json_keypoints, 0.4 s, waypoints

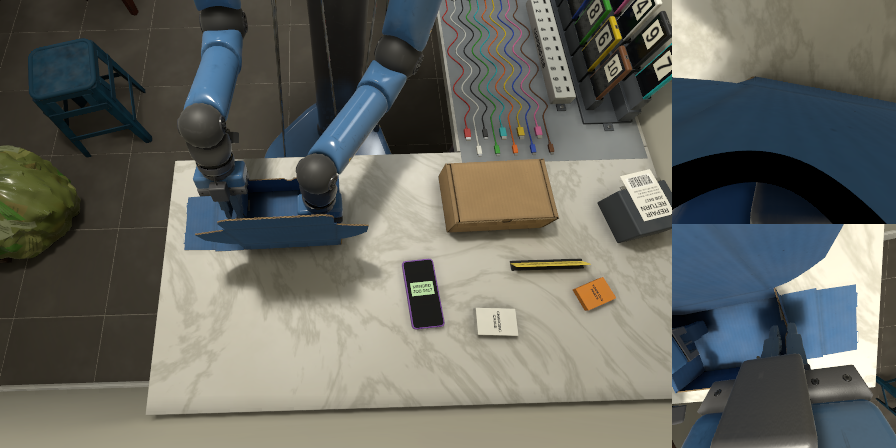R 520 -97 103, 34 9 -94, 26 -96 0, 12. L 496 92 17, 17 4 -98, 26 -96 0, 0. Base. Camera 741 185 857, -30 -7 -95, -21 98 -1
{"right": {"points": [479.1, -108.7, 215.2, 515.5, -81.9, 102.9, 524.0, -112.8, 102.9]}, "left": {"points": [475.3, 87.1, 135.2, 498.2, 82.7, 17.1, 492.9, 102.0, 17.0]}, "base": [0.0, 0.0, 0.000]}

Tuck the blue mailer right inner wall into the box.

{"right": {"points": [481.0, -109.2, 218.0, 515.3, -83.4, 104.8, 523.8, -114.3, 104.8]}, "left": {"points": [475.2, 87.0, 122.4, 498.7, 81.3, 4.3, 492.7, 103.3, 4.2]}}
